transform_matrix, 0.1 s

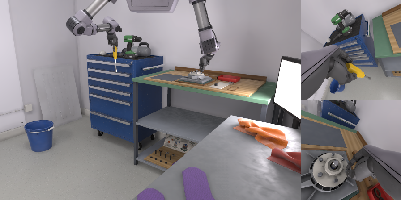R 442 -309 946, 0 7 -100, 90 43 3, 0, tips 15 37 124, 21 55 125, 5 45 65, -12 43 57, -28 39 52. L 321 361 1088, 0 0 -100, -98 -17 0, 20, tips 15 -28 124, 22 -63 125, 5 -62 125, -12 -43 56, -28 -40 50. Base. Camera -1446 -301 1243, 94 20 -29, 21 -98 1
right matrix: -0.430 0.903 -0.002 0.442 0.900 0.429 0.072 -0.309 0.066 0.030 -0.997 0.946; gripper: 0.000; thumb: 0.015 0.037 0.124; index: 0.021 0.055 0.125; middle: 0.005 0.045 0.065; ring: -0.012 0.043 0.057; little: -0.028 0.039 0.052
left matrix: 0.175 -0.985 -0.001 0.321 -0.985 -0.175 0.000 0.361 0.000 0.001 -1.000 1.088; gripper: 0.020; thumb: 0.015 -0.028 0.124; index: 0.022 -0.063 0.125; middle: 0.005 -0.062 0.125; ring: -0.012 -0.043 0.056; little: -0.028 -0.040 0.050
base: 0.000 0.000 0.000

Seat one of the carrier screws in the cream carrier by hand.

right matrix: -0.430 0.903 -0.003 0.443 0.900 0.429 0.072 -0.309 0.066 0.028 -0.997 0.945; thumb: 0.017 0.044 0.122; index: 0.021 0.049 0.123; little: -0.027 0.039 0.053
left gripper: 0.006; thumb: 0.020 -0.066 0.107; index: 0.020 -0.041 0.116; middle: 0.005 -0.046 0.117
